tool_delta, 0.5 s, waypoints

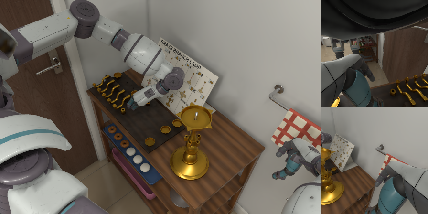R 390 793 474, -32 94 14, 39 -1 92, 43, tips 21 15 153, 22 101 155, 9 55 93. L -112 968 911, -34 86 37, 76 2 65, 34, tips 21 -20 153, 21 -94 155, 9 -54 93. Base. Camera 1117, 0 74 67, 100 0 0

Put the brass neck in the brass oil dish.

R501500500500500500499t501500500i500501500m500500500 L518479581484508523490t500492500i500506500m500500500 B500500500
